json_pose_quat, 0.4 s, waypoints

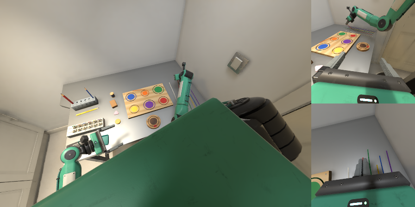R 639 -596 872, 68 -25 -69, -30 -95 4, 2. L 380 63 944, 5 -95 -32, -99 -1 -12, 110. Base. Camera 114 -37 1545, 47 -29 -84, -52 -85 0
{"right": {"position": [0.639, -0.596, 0.872], "rotation": [0.081, 0.909, -0.132, 0.387], "gripper": 0.002}, "left": {"position": [0.380, 0.063, 0.944], "rotation": [0.374, 0.550, -0.597, 0.447], "gripper": 0.110}, "base": [0.000, 0.000, 0.000]}

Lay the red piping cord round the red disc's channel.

{"right": {"position": [0.621, -0.589, 0.945], "rotation": [0.076, 0.906, -0.015, 0.415], "gripper": 0.003}, "left": {"position": [0.380, 0.063, 0.943]}}
